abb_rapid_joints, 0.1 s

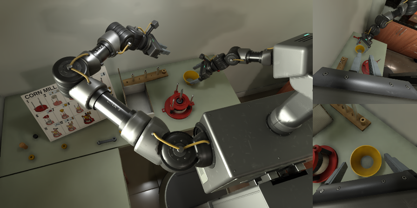R joints 67 24 -101 68 -26 1 -111, 639 -95 74, 30 54 -79, 87 -50 0, 110. L joints 101 44 -101 100 -35 23 -101, 583 126 405, 13 -76 -64, -98 -17 0, 23. Torso joints 872. Base. Camera -78 373 1128, 47 -15 -87, -27 -96 2
T_ROB_R: MoveAbsJ [66.6,23.8,-101.4,68.2,-26.4,0.5,-110.5], vmax, fine, tool0;
T_ROB_R: g_MoveTo 109.9;
T_ROB_L: MoveAbsJ [100.5,44.0,-101.2,100.2,-35.4,22.8,-100.7], vmax, fine, tool0;
T_ROB_L: g_MoveTo 22.8;
Set_torso [872.4];
Set_base [0.0,0.0,0.0];

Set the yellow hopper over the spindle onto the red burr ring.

T_ROB_R: MoveAbsJ [65.7,21.7,-101.6,64.9,-25.7,1.3,-111.1], vmax, fine, tool0;
Set_base [0.1,0.0,0.0];
